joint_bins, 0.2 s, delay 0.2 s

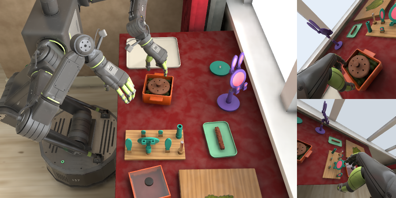R joints 119 85 -71 129 -90 107 -121, 329 -363 278, -1 1 -100, 95 -32 -1, 75, tips 15 2 124, 21 91 126, 4 93 125, -12 93 122, -28 95 107. L joints 98 13 -94 104 61 -73 74, 459 -81 104, 0 0 -100, -92 40 0, 45, tips 15 -6 126, 15 -89 127, 6 -44 67, -10 -40 60, -22 -40 54. Torso joints 320. Base. Camera 467 -1131 1142, -3 65 -76, 100 4 0

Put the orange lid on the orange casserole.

115 129 118 104 99 127 142 123 128 132 128 128 129 128 128 129 128 128 127 128 128 125 128 132 161 127 152 132 132 120 187 128 128 128 128 128 128 128 128 128 128 128 129 128 128 129 128 128 128 128
